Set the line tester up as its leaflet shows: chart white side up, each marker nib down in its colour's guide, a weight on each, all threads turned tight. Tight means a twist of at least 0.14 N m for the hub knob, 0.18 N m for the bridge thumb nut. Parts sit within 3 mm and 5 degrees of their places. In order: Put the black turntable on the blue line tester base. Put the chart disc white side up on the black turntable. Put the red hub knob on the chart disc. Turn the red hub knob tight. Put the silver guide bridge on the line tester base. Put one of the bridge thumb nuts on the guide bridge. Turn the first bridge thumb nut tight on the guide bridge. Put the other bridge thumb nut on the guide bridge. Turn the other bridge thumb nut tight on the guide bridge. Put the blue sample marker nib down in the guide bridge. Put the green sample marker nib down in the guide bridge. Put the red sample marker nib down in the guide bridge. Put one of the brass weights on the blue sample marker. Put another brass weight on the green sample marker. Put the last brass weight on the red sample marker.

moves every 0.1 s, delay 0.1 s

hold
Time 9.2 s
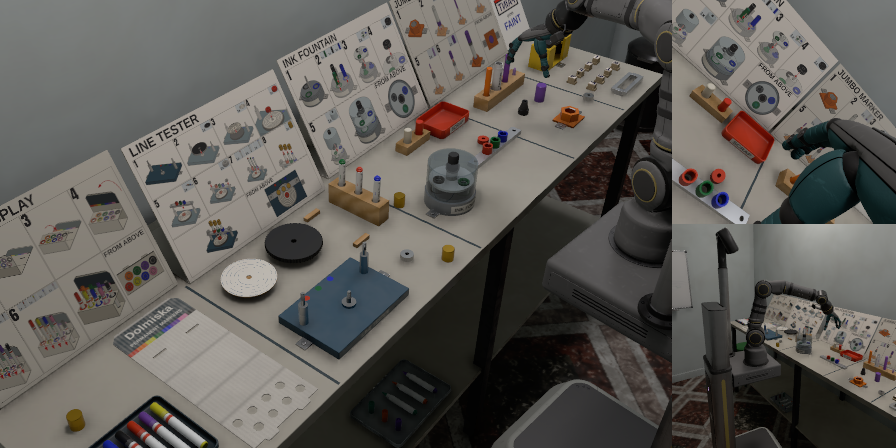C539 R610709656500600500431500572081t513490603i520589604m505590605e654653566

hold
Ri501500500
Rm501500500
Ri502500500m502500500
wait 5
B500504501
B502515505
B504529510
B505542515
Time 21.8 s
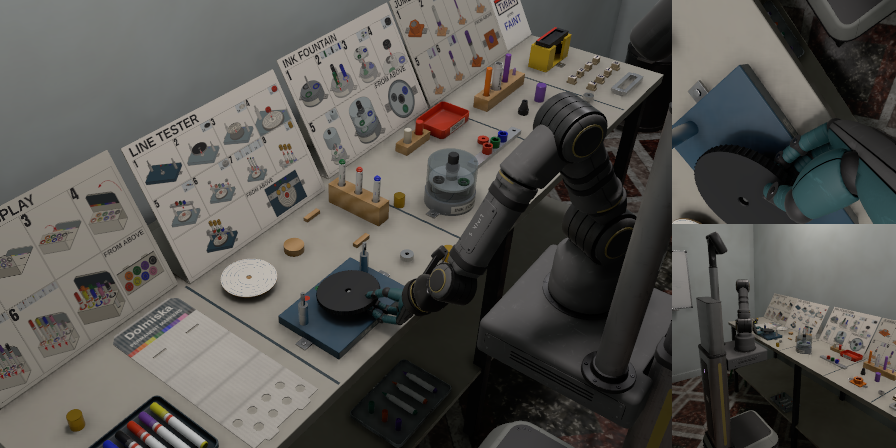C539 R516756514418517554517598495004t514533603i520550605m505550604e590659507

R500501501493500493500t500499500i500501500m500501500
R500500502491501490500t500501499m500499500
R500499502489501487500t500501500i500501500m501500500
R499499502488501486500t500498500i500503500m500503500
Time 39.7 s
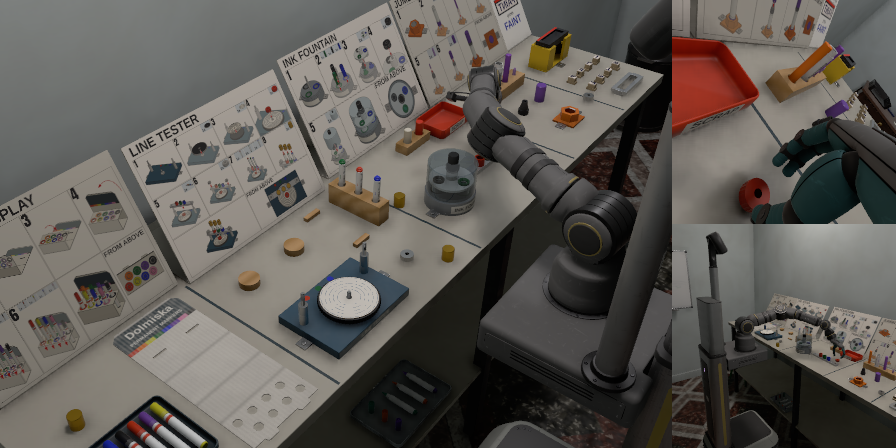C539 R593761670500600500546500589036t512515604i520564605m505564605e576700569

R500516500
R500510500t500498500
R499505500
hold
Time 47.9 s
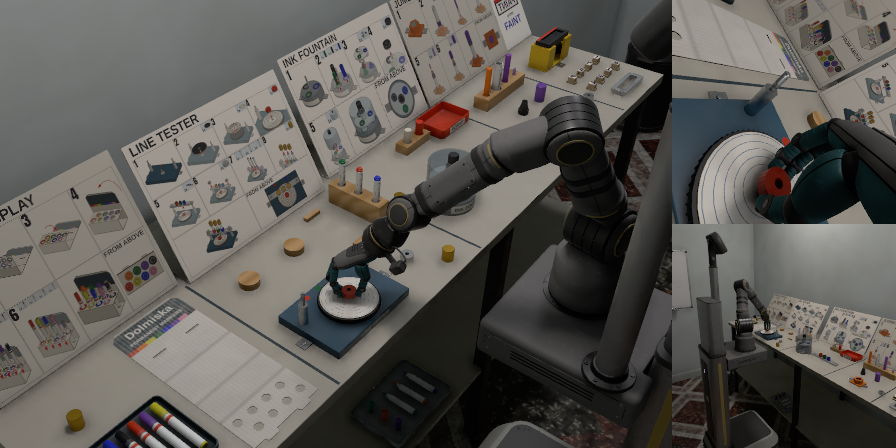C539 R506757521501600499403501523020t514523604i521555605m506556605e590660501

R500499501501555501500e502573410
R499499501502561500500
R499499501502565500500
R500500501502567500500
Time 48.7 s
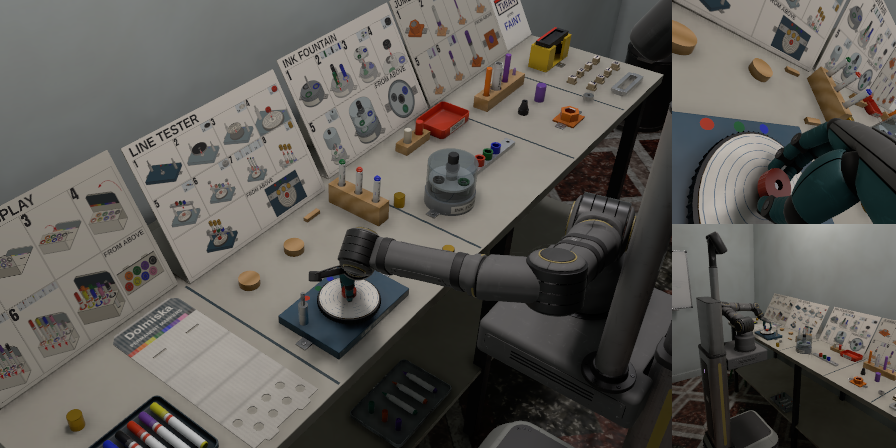C539 R506757521499600500502500600020t512523604i521555605m506556605e581701466

hold
Rt503515496m499493498
R500500501500502500500t501507498i499496499m500497499
R500500501500501500500t499500500i500501500m501500500
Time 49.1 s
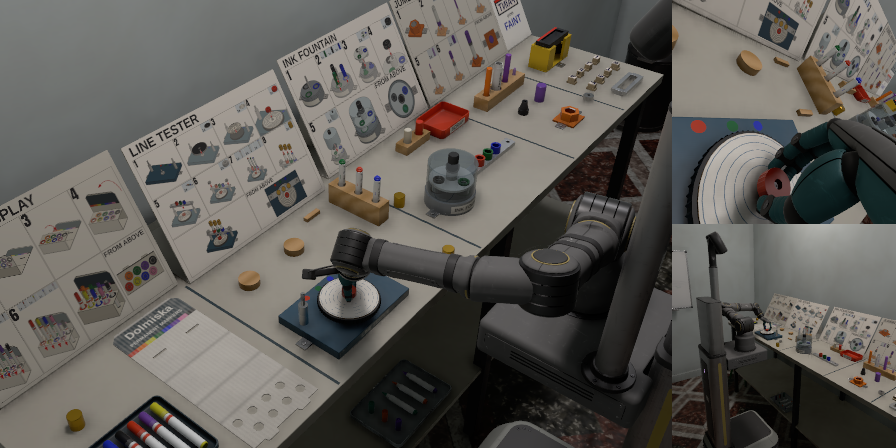C539 R506757521500600500507500600020t513523604i521555605m505556605e580702467

R500500501500485500500t500499500m500501500
R500500501500466500500t500498500i500502500m500502500e523485490
R500499501500452500500t500498500i500502500m500502500
R501499501500447500500t500497500i500503500m500503500
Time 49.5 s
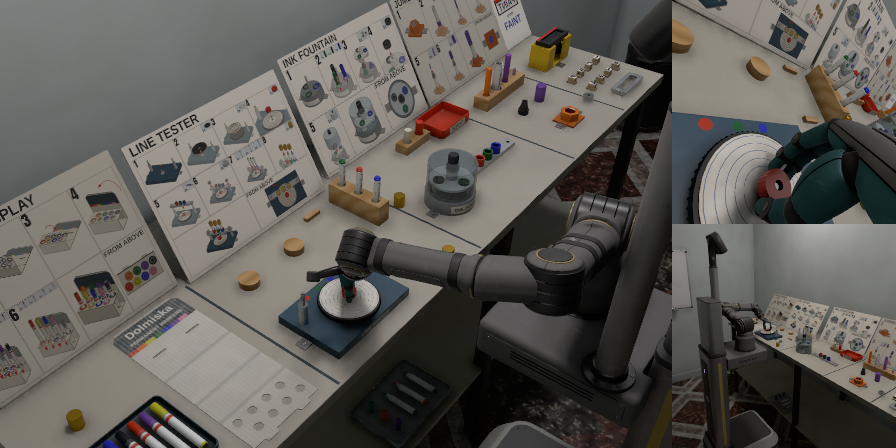C539 R506757521500600500492500600024t512520604i521557605m505558605e583700466

R501499502500446500500t500491500i500509500m500508500
R500500503500449500500t500493500
R495499507500465501500i499507500
R489498510
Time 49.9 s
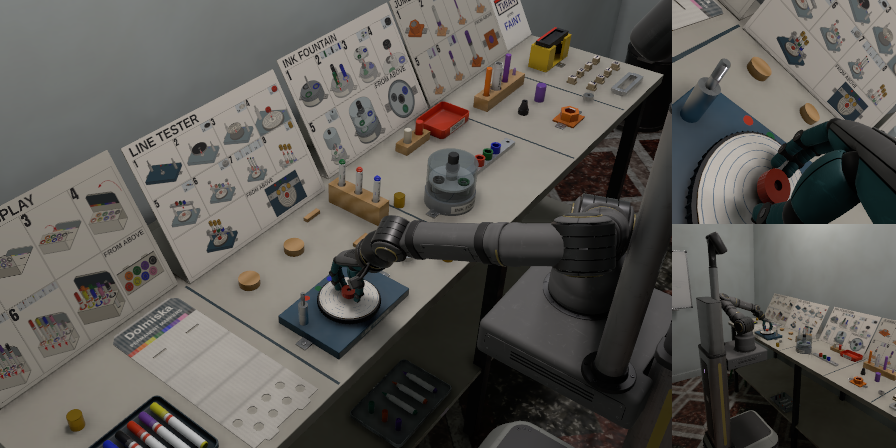C539 R506757521501600500433501574038t512514604i521564605m506564605e591682471

R486499507500495500500i499501500
R486499501
R486500501t502504500
R486500503t503508500
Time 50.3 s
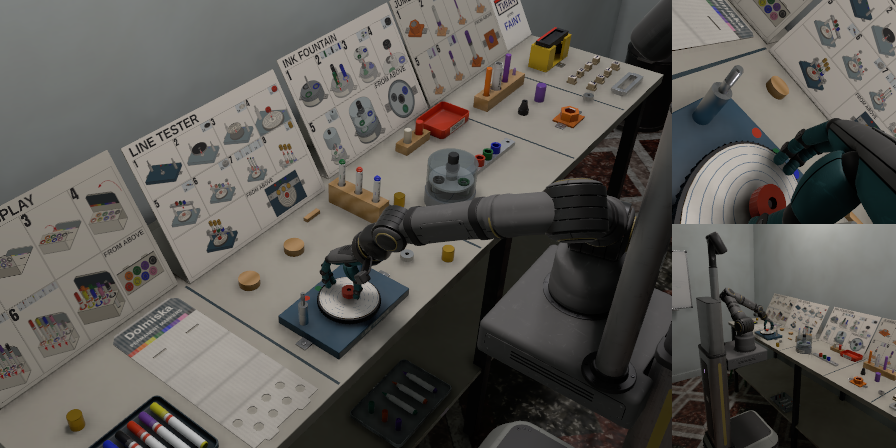C539 R502756522501600500422501563048t510505604i520567605m506566605e588676477

R487499508t503510500
R491499512t501513500
R496500516t498513500
R502500516t495512499
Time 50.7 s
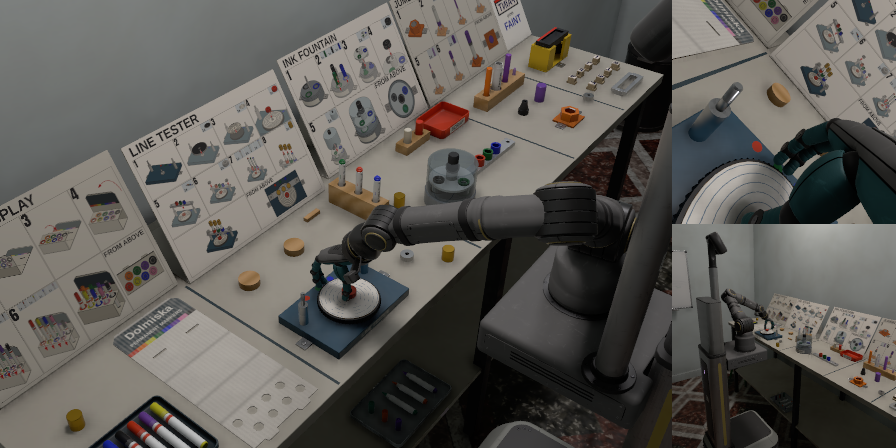C539 R498756523501600500422501563047t518507605i520567605m506566605e584678478

R507500515t493508499
R511500511t491503499
R514500506t492498500
R514501500t494495501
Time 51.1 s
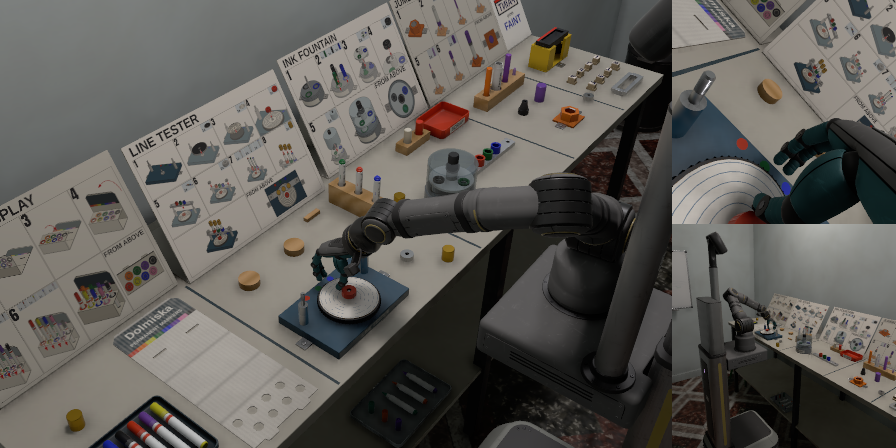C539 R499756528500600500423500563032t515522603i520567605m506566605e584676481

R512501495t496492501
R508500490t498490501
R504500487t501488501
R499500486t504488501
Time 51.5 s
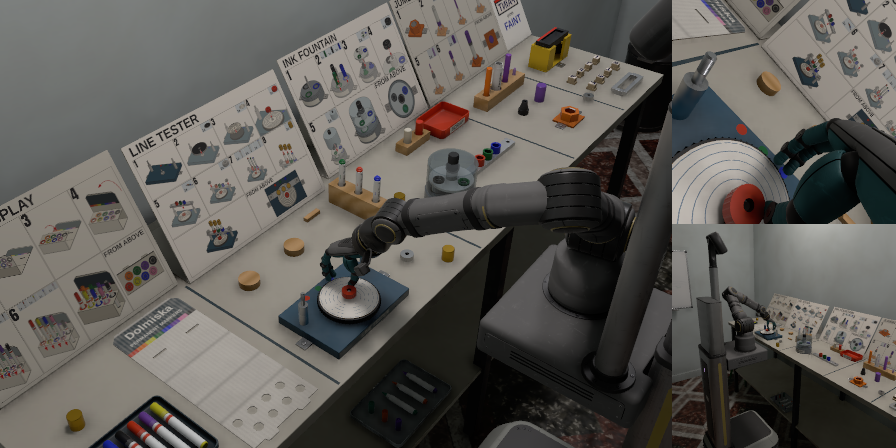C539 R503756527500600500422500563034t507520603i520567605m506566605e587674480

R494500489t506490501
R490500491t508494501
R487500496t510499501e493511494
R486500502t509504501
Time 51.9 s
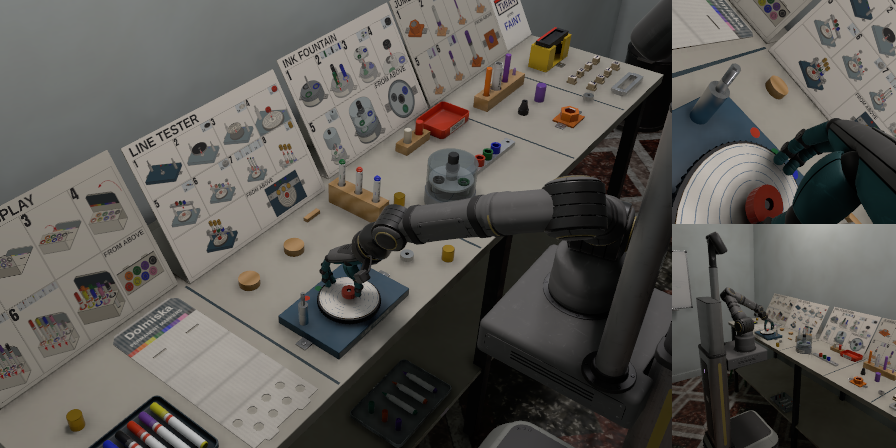C539 R502756523501600500422501563049t507504604i520567605m506566605e587676478

R487500508t508507500
R490499511t504510500
R496499514t501512500
R501499515t498512500
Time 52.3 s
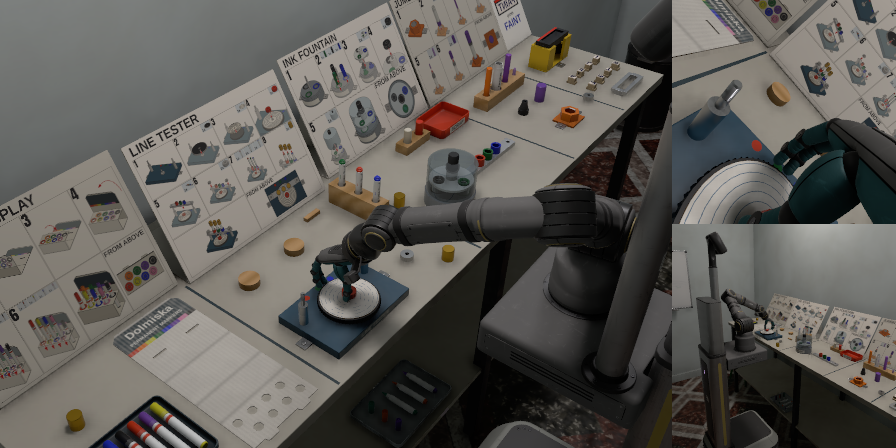C539 R498757523501600500422501563050t519504604i520567605m506566605e584678478

R507500514t496510500
R511501512t492507500
R514501507t489502500
R515501501t488497500
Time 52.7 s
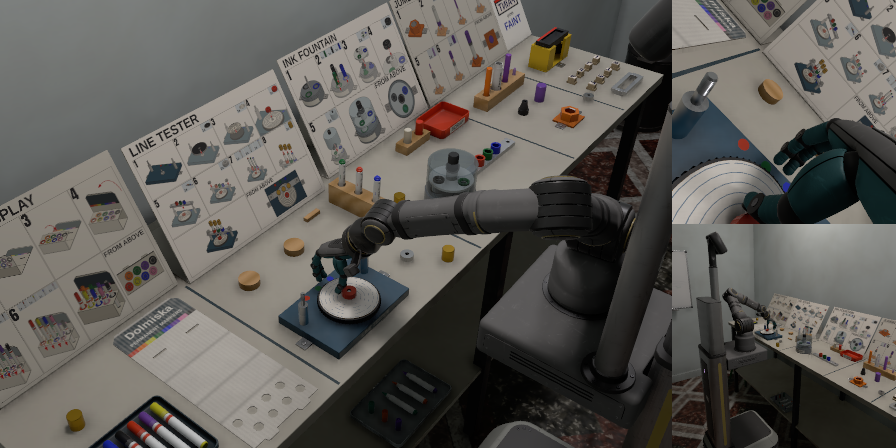C539 R498756527500600500423500563035t523519604i520567605m506566605e583676480

R513501495t489492500
R510501490t492488501
R504501487500500500500t496485501
R500501486t500484501
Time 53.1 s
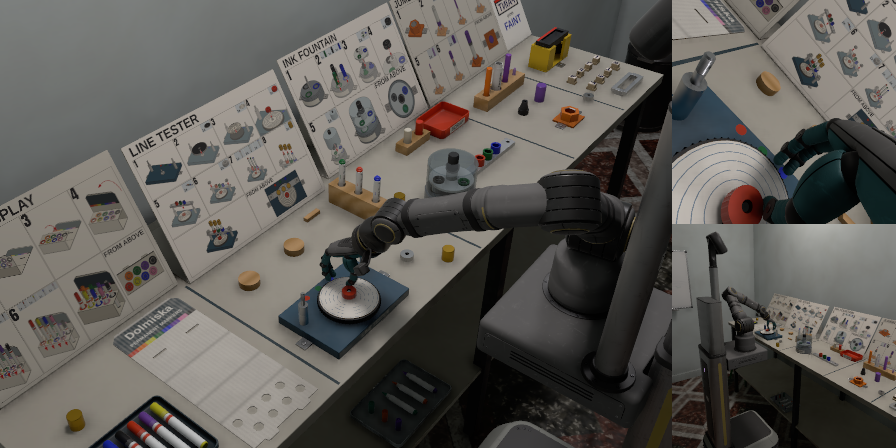C539 R503756527500600500423500563031t508523603i520567605m506566605e587674480

R498501490t504487501
R498500494t507491501
Rt509496501
Rt508501501
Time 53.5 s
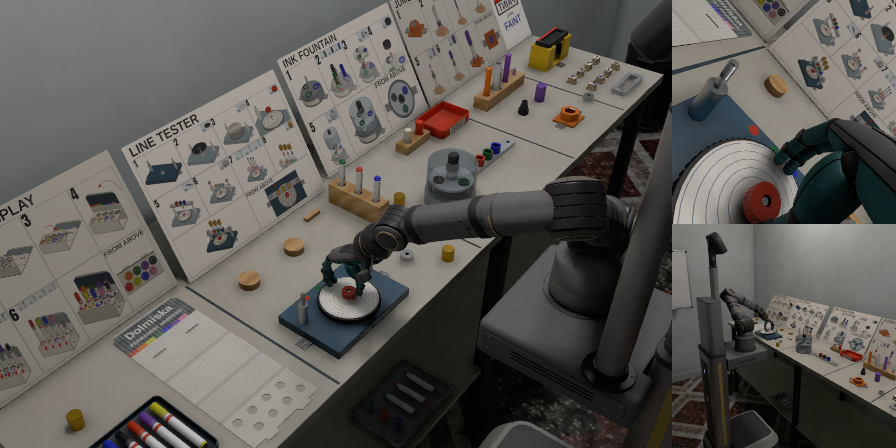C539 R503757523500600500422500563048t506506604i520567605m506566605e588676478

Rt507503501
R499500501t505505501
R496500499t504506500
R492500497t502507500
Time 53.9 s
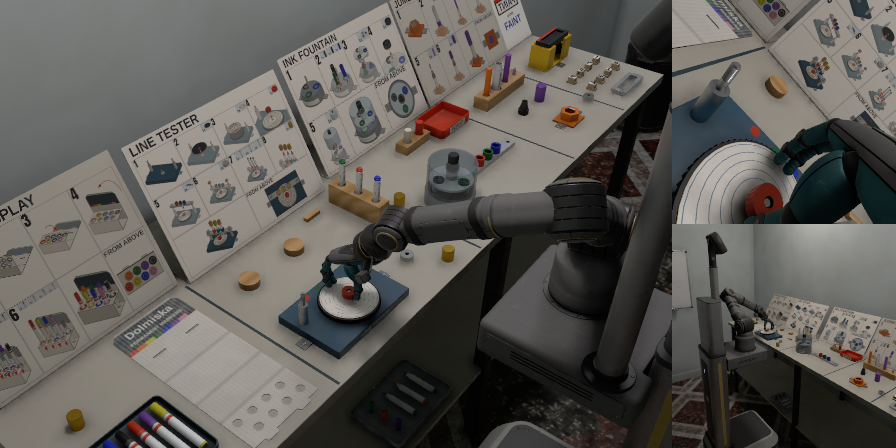C539 R503757523500600500422500563049t514505605i520567605m506566605e588676477

R488500499t501509500
R487500503t501510500
R488500508t500511500
R492499512t498511499
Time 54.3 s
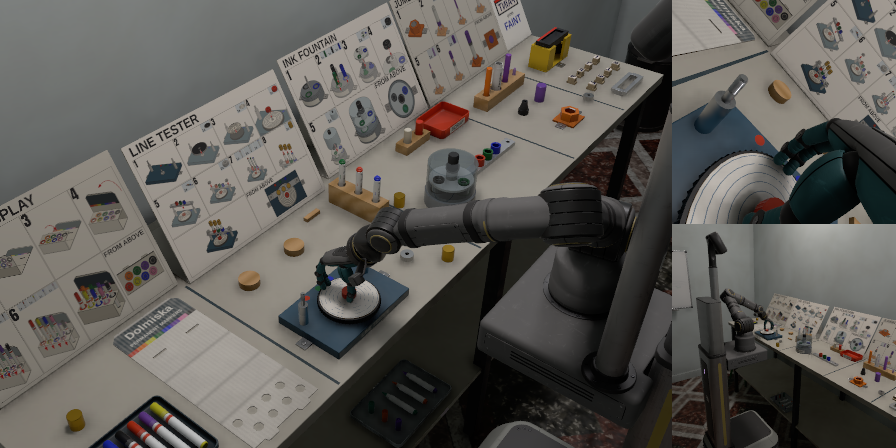C539 R499757522500600500423500563048t516506605i520567605m506566605e586678477

R497499515t497510499
R502499516t495507499
R507500514t493504500
R511501511t492500500
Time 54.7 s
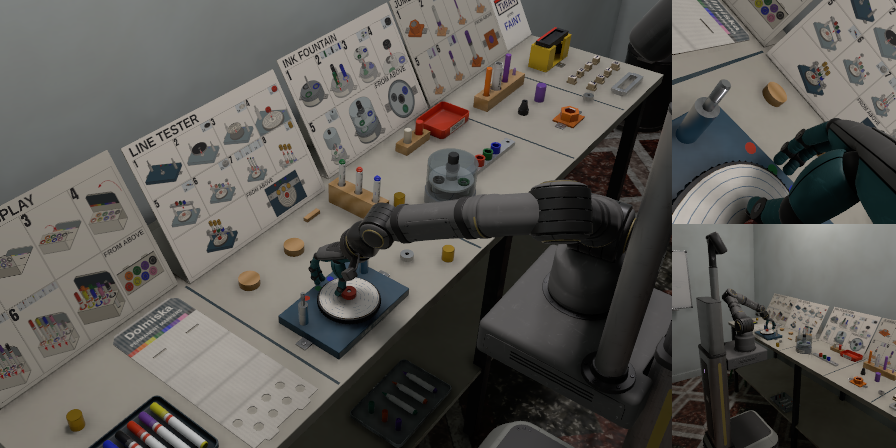C539 R497757526500600500423500563036t519518604i520567605m506566605e583677479

R514501506t492496500
R514501501t493493500
R513501495t495490501
R509501490t497488501
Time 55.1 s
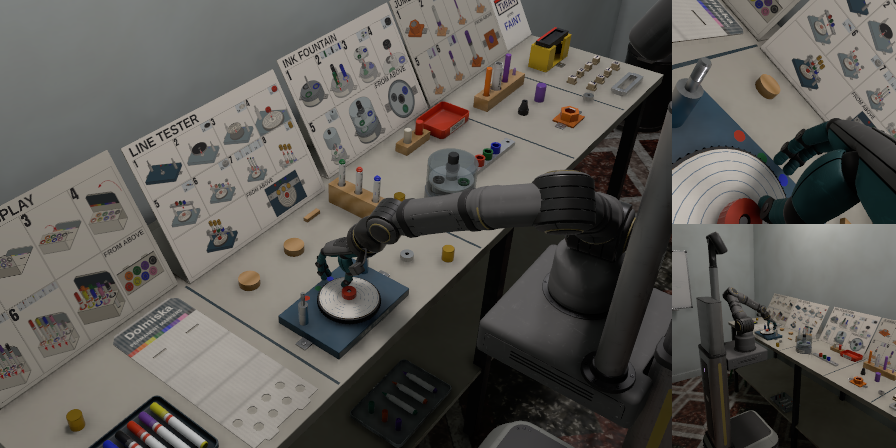C539 R501757528500600500423500564032t511522603i520567605m506566605e585675481

R505501487t500487501
R500500487t504488501
R495500489t506490501
R490500492t509495501
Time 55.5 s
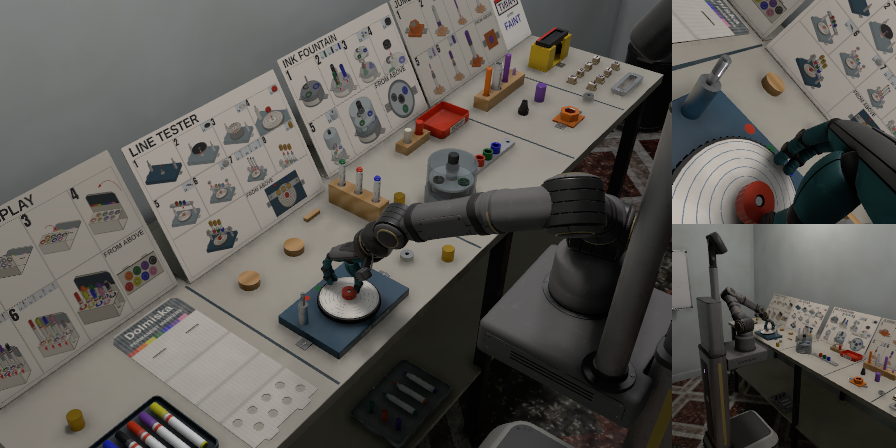C539 R503757525500600500422500563043t505511604i520567605m506566605e588675478

R487500496t509499501
R486500502t509504501
R488500508t506507500
R491500512t503509500
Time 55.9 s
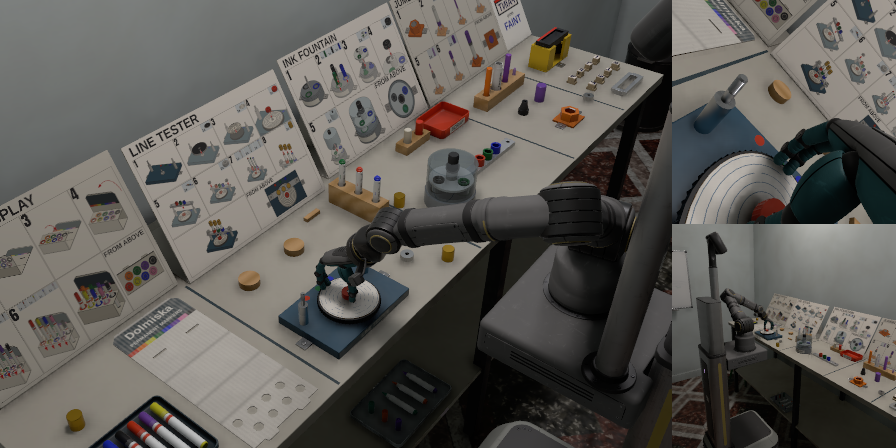C539 R499757522500600500423500563052t514502605i520567605m506566605e586677477

R496500515t500510500
R501499516t497509500
R507499516t496510500
R512499514t491504500i500497500m500497500e503494504
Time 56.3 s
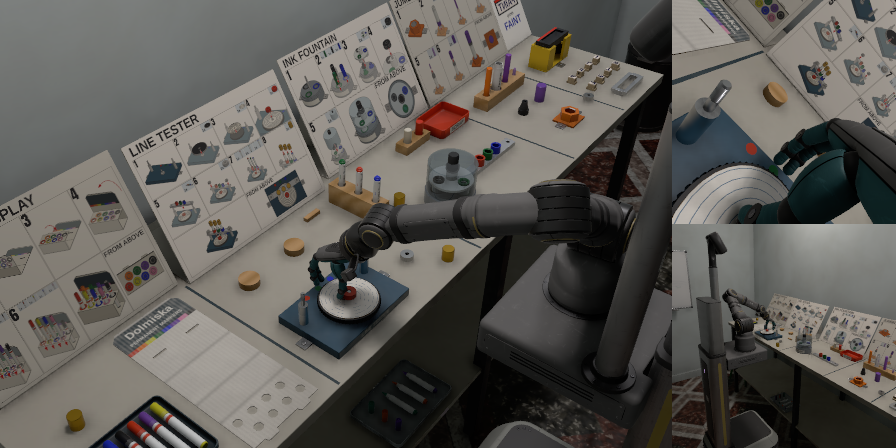C539 R497757526500600500423500563044t522510605i520567605m506566605e583677480

R512494509t491502500i500496500m500496500
R510489501t493502500
R511487489t497509498i500494499m500494498
R514490479t499498500i500499500m500499500
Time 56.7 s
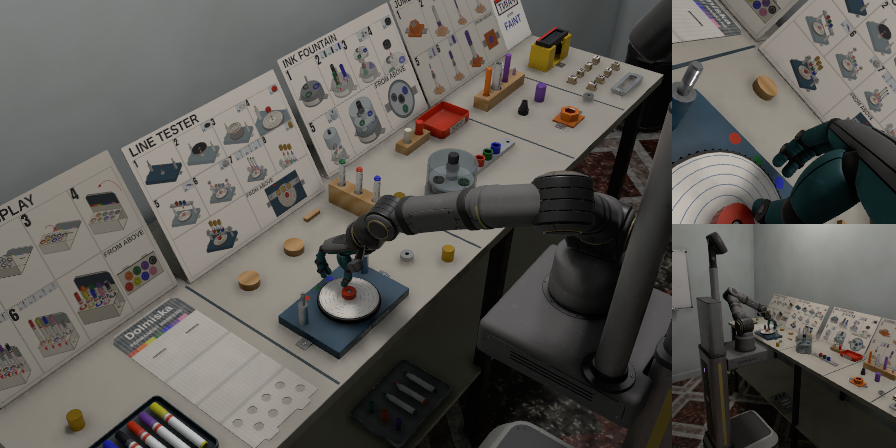C539 R500755529500600500423500563033t514518604i520563605m506563605e585675481

R516498476m500501500
R514505481t499496501i500499500m500500501
R509511490t500503500m500499500
R503513497t500501500
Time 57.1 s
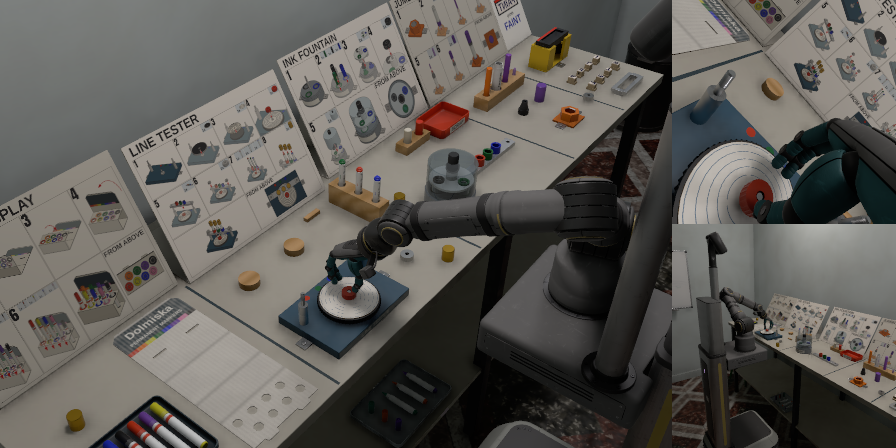C539 R505754522500600500423500563032t513518604i520562605m506562605e592675476

R500510501t500503500i500498500m500498500
Rt500498500i500500501m500499500
hold
Rt500499500i500498500m500498500
